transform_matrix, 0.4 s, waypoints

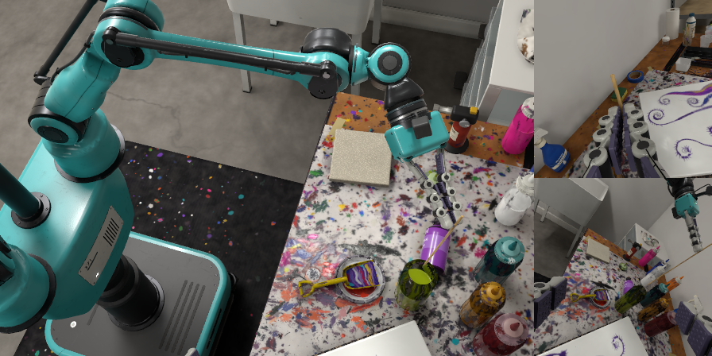R 563 -213 423, 23 90 -38, 91 -6 41, 116. L 828 100 449, 57 -70 -42, -77 -63 0, 3. Camera 733 -314 1289, -21 42 -88, 95 31 -8
right matrix: -0.345 0.911 0.225 0.563 0.434 -0.058 0.899 -0.213 0.832 0.408 -0.375 0.423; gripper: 0.116
left matrix: 0.263 -0.775 0.575 0.828 -0.327 -0.632 -0.702 0.100 0.908 -0.004 -0.420 0.449; gripper: 0.003

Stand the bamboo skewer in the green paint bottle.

right matrix: -0.346 0.911 0.226 0.563 0.434 -0.058 0.899 -0.213 0.832 0.409 -0.375 0.423
left matrix: 0.264 -0.775 0.574 0.828 -0.329 -0.631 -0.702 0.100 0.907 -0.003 -0.422 0.316; gripper: 0.000
